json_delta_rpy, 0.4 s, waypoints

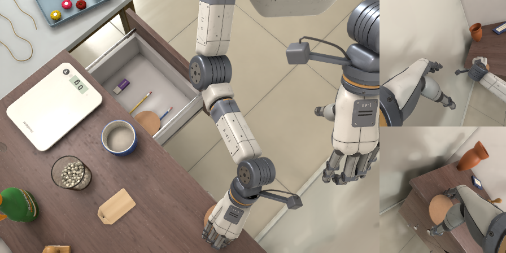R 583 -184 232, -6 -3 -100, 88 -47 -4, 96, tips 15 -12 122, 21 106 124, 4 108 125, -12 107 121, -28 104 102. L 472 -44 562, 0 0 -100, -100 0 0, 96, tips 15 12 123, 21 -106 124, 4 -106 125, -13 -107 122, -28 -104 102. Camera 610 -287 1155, -29 2 -96, 5 100 0

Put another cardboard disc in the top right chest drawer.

{"right": {"position": {"x": -3.9, "y": 2.3, "z": 8.0}, "rotation": {"roll": 0.4, "pitch": 0.6, "yaw": -0.3}, "thumb": {"thumb_x": -0.5, "thumb_y": -0.9, "thumb_z": 0.1}, "index": {"index_x": 0.0, "index_y": 0.1, "index_z": 0.1}, "middle": {"middle_x": 0.0, "middle_y": -3.2, "middle_z": 1.3}, "ring": {"ring_x": -0.6, "ring_y": 0.7, "ring_z": 0.1}, "little": {"little_x": 0.1, "little_y": -0.2, "little_z": 0.0}}, "left": {"position": {"x": 0.0, "y": -0.2, "z": 0.8}}}
